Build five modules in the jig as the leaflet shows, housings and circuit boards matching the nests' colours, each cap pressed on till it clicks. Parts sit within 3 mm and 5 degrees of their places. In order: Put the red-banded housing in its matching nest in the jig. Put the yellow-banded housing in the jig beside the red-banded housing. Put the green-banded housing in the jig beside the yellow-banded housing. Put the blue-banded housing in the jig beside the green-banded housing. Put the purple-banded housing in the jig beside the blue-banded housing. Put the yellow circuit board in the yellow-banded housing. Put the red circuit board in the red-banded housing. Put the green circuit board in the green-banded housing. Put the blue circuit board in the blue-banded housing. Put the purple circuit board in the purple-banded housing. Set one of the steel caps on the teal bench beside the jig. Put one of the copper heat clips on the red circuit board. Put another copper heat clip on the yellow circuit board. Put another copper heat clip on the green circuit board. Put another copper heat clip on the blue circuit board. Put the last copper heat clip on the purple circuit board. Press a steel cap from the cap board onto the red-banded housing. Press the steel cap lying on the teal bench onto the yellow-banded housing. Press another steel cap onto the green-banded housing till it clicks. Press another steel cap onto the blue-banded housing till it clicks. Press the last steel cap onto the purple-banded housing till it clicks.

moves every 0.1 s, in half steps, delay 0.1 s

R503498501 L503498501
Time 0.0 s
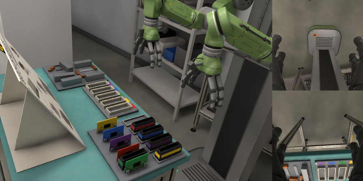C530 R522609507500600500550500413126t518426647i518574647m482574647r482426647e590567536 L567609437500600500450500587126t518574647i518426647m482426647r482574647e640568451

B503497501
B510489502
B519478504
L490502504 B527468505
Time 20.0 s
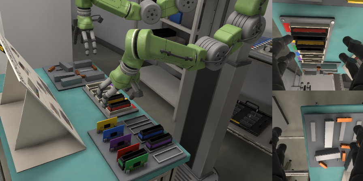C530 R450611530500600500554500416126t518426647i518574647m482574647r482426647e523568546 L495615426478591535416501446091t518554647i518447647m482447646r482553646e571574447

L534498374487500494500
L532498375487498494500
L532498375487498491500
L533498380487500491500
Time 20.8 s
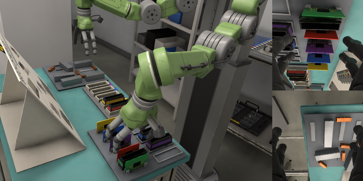C530 R450611530500600500554500416126t518426647i518574647m482574647r482426647e523568546 L507618379487597522416501446091t518554647i518447647m482447646r482553646e564563426

L502516499
hold
hold
hold
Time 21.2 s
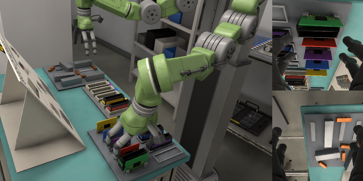C530 R450611530500600500554500416126t518426647i518574647m482574647r482426647e523568546 L507620379487597521416500445091t518554647i518447647m482447646r482553646e564564426

L501514502
L502528503
L502526503
L501516502
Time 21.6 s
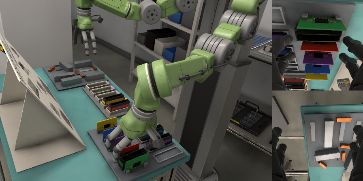C530 R450611530500600500554500416126t518426647i518574647m482574647r482426647e523568546 L507625380487597521416501445091t518554647i518447647m482447646r482553646e564566426

L501506502
hold
hold
Lt500497500i500502500m500503500r500497500
Lt500491500i500508500m500509500r500495500
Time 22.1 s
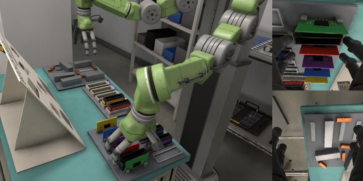C530 R450611530500600500554500416126t518426647i518574647m482574647r482426647e523568546 L507625380487597521416500445090t518553647i518447647m482447646r482552646e564566426

Lt500490500i500510500m500505500r500495500
Lt500498500i500504500m500505500r500494500
Lt500505500i500499500m500505500r500495500
Lt500498500i500508500m500509500r500492500
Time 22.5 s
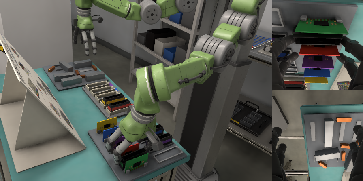C530 R450611530500600500554500416126t518426647i518574647m482574647r482426647e523568546 L507625380487597521416500445082t518549647i518451647m482454646r482546646e565566426

Lt500482499i500529496m500528496r500473496
Lt500465494i500549487m500545487r500455487
L501494502t500463492i500550484m500541484r500458485
L501476502i500547486m500521492r500479492
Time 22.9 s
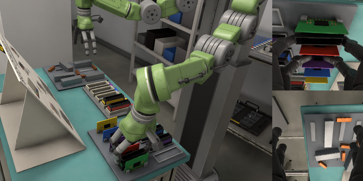C530 R450611530500600500554500416126t518426647i518574647m482574647r482426647e523568546 L507625380487597521416500445076t518547647i518455646m482494637r482506637e564566426

L503454501t500472496i500537492m500495504r500505504
L503436501t500480498i500527496m500486507r500514507
L502434506t500484499i500522498m500482507r500518507
L496456519t500487500i500518499m500483505r500517505
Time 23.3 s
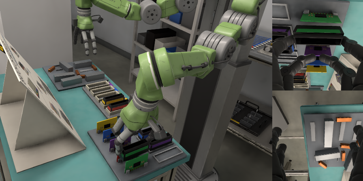C530 R450611530500600500554500416126t518426647i518574647m482574647r482426647e523568546 L507613380486597520416500445077t518547646i518454647m482483643r482518643e564562426

L490482540t500489499i500516499m500488502r500512502
L480496572t500491500i500514499m500491501r500509501
L470498602t500492500i500512500m500493501r500507501
L466500619i500511500m500494501r500506501
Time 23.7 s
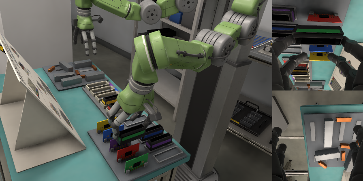C530 R450611530500600500554500416126t518426647i518574647m482574647r482426647e523568546 L502611394487597520416500445078t518547647i518453647m482470646r482531646e565565435

L463498625t500493500i500510500
L463498625m500497500r500503500
L465500624t500494500i500510500
L463500625m500498500r500502500
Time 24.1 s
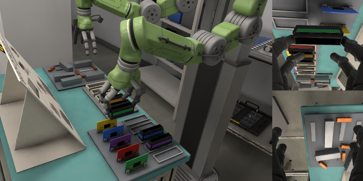C530 R450611530500600500554500416126t518426647i518574647m482574647r482426647e523568546 L494611422487597520416500445079t518547647i518453647m482466646r482535646e566570448

L463500625503502501500i500509499
L465500624
L466502621t500493500i500511500m500501500r500499500
L470512602
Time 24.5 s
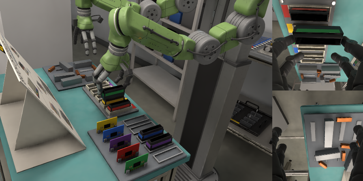C530 R450611530500600500554500416126t518426647i518574647m482574647r482426647e523568546 L485611449487597520416500446079t518547647i518453646m482465646r482536646e564573457

L478528578i500511500
L489536542e498512515
L498536515501500502500i500510500m500499500r500501500e506508506
L501522502t500494500
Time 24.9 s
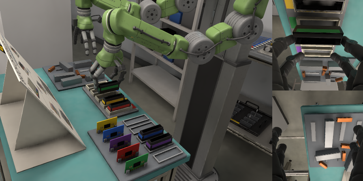C530 R450611531500600500554500416126t518426647i518574647m482574647r482426647e523568546 L482618461487597520416500446079t518547647i518453647m482466646r482535646e564576461

hold
Li500509500
Lt500493500i500511500m500501500r500499500
hold
Lt500492500i500512500m500502500r500498500
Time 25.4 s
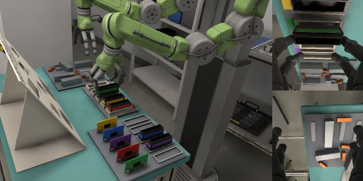C530 R450611530500600500554500416126t518426647i518574647m482574647r482426647e523568546 L482619461487597521416500446079t518547647i518453647m482466646r482535646e564576461

L503502501499500498500m500501500r500499500
L503510501496502498500t500493500i500511500
L503516501496502498500i500510500m500499500r500501500
L503518501t500494500
L502516499m500498500r500502500
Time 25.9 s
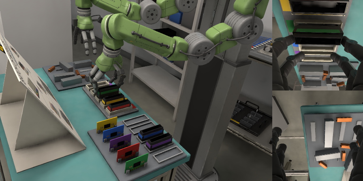C530 R450611530500600500554500416126t518426647i518574647m482574647r482426647e523568546 L482622461489597519415501447079t518547647i518453647m482466646r482535646e564577462

L503514498i500509499
L504510500
L503504501t500493500i500511500m500501500r500499500
Lt500492500i500513500m500503500r500497500
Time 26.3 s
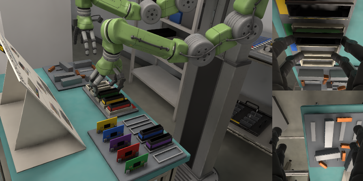C530 R450611530500600500554500416126t518426647i518574647m482574647r482426647e523568546 L482625460488597519415500447079t518547647i518453646m482465646r482536646e564578462

hold
Li500512500m500501500r500499500
Lt500496500i500506500
Lt500501500i500500501m500499500r500501500
Li500499500m500498500r500502500
Lt500502500i500499500m500497500r500503500
Lt500502500i500498500m500496500r500504500
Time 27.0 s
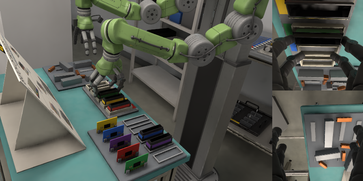C530 R450611530500600500554500416126t518426647i518574647m482574647r482426647e523568546 L482625461488598519415500447082t518549647i518451647m482466646r482535646e564578462

Lt500503500i500497500m500496500r500504500
Lt500507500i500492500m500487500r500513500
Li500494500m500484500r500515500
Lt500502500i500497500
